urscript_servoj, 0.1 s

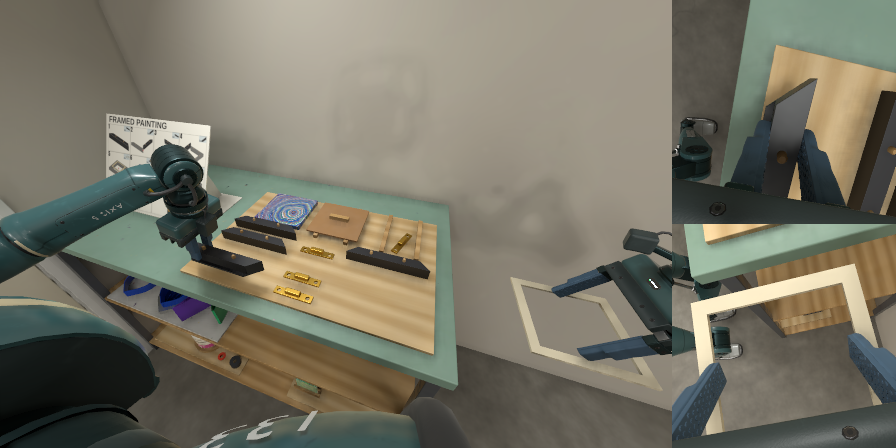R joints 50 64 -43 102 -78 88 -58, 438 -274 99, 0 50 -87, 100 0 0, 105. L joints 27 76 -21 115 -109 107 117, 372 440 87, 2 21 -98, 100 -1 1, 24. Torso joints 382. Base. Camera 111 29 462, 74 26 -62, 33 -94 0
servoj([0.8793, 1.1224, -0.7444, 1.7727, -1.3596, 1.5354, -1.0198]) # right
rq_move(12) # right
servoj([0.4788, 1.3285, -0.3656, 2.0138, -1.9103, 1.8617, 2.0423]) # left
rq_move(200) # left
set_torso([0.382])
set_base([0.000, 0.000, 0.0000])

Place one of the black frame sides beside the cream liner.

servoj([0.8756, 1.1221, -0.7456, 1.7720, -1.3615, 1.5316, -1.0222]) # right
rq_move(5) # right
servoj([0.6534, 1.3121, -0.5141, 2.1052, -1.8690, 1.8826, 1.9469]) # left
rq_move(219) # left
set_torso([0.384])
